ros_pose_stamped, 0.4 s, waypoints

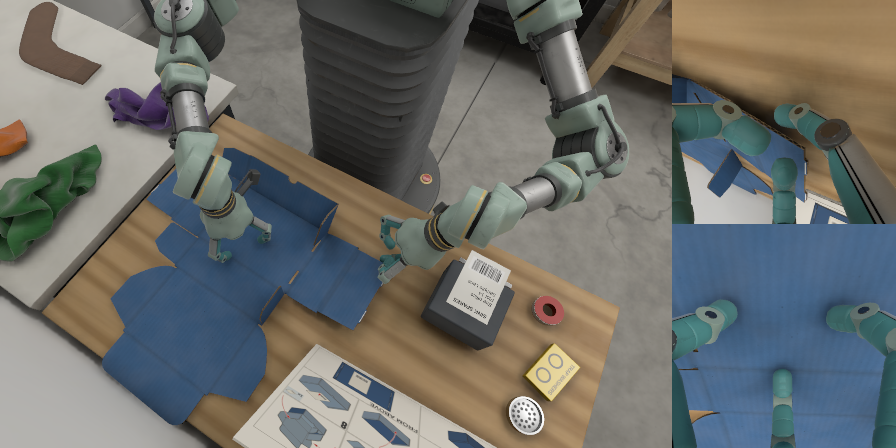R 608 -28 16, 0 -1 -100, 50 87 -1, 73, tips 0 -48 146, 37 23 145, -37 20 146. L 500 254 24, 21 -44 -87, -38 79 -49, 10, tips 0 0 147, 17 -10 108, -17 -9 109. Base. Camera 765 308 731, -36 -23 -90, -51 86 -1
right_pose: {position: {x: 0.6083, y: -0.0276, z: 0.0160}, orientation: {x: 0.258, y: 0.966, z: -0.004, w: 0.001}}
right_gripper: {position: 0.0729}
right_thumb: {thumb_x: 0.0000, thumb_y: -0.0478, thumb_z: 0.1462}
right_index: {index_x: 0.0367, index_y: 0.0232, index_z: 0.1446}
right_middle: {middle_x: -0.0372, middle_y: 0.0198, middle_z: 0.1458}
left_pose: {position: {x: 0.4996, y: 0.2543, z: 0.0244}, orientation: {x: -0.213, y: 0.944, z: -0.245, w: 0.054}}
left_gripper: {position: 0.0096}
left_thumb: {thumb_x: 0.0000, thumb_y: -0.0001, thumb_z: 0.1467}
left_index: {index_x: 0.0167, index_y: -0.0096, index_z: 0.1082}
left_middle: {middle_x: -0.0167, middle_y: -0.0093, middle_z: 0.1086}
base: {forward: 0.0000, left: 0.0000, turn_left: 0.000}

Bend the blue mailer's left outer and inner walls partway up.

right_pose: {position: {x: 0.6052, y: -0.0282, z: -0.0078}, orientation: {x: 0.257, y: 0.966, z: 0.000, w: 0.000}}
right_gripper: {position: 0.0581}
right_thumb: {thumb_x: 0.0000, thumb_y: -0.0402, thumb_z: 0.1465}
right_index: {index_x: 0.0357, index_y: 0.0200, index_z: 0.1470}
right_middle: {middle_x: -0.0352, middle_y: 0.0203, middle_z: 0.1466}
left_pose: {position: {x: 0.5276, y: 0.2462, z: 0.0618}, orientation: {x: -0.213, y: 0.943, z: -0.250, w: 0.053}}
left_gripper: {position: 0.0102}
left_thumb: {thumb_x: 0.0000, thumb_y: -0.0009, thumb_z: 0.1462}
left_index: {index_x: 0.0168, index_y: -0.0097, index_z: 0.1082}
left_middle: {middle_x: -0.0167, middle_y: -0.0095, middle_z: 0.1094}
base: {forward: 0.0000, left: -0.0001, turn_left: 0.000}
